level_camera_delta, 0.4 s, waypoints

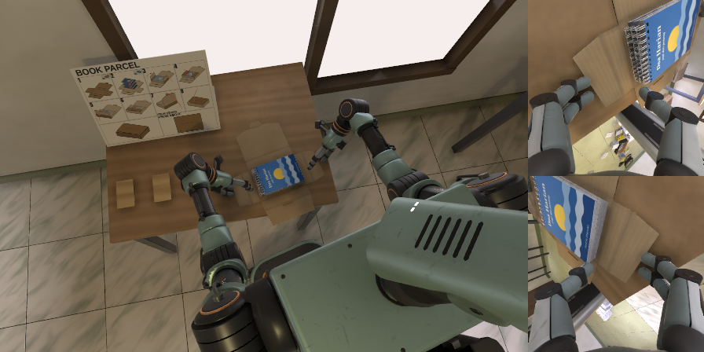R 203 1113 428, -39 82 -42, 56 57 60, 66, tips 0 -41 146, 12 42 146, -12 40 147. L -67 1112 322, 57 82 -4, 82 -57 -6, 66, tips 0 42 145, 12 -43 146, -12 -40 146. Base. Camera 1151, 1 95 32, 100 -2 0

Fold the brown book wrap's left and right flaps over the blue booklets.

R505500502500503501499t500500500i500498501m500500500 L494500498500498499499t500500500i500503500m500500500 B500500500
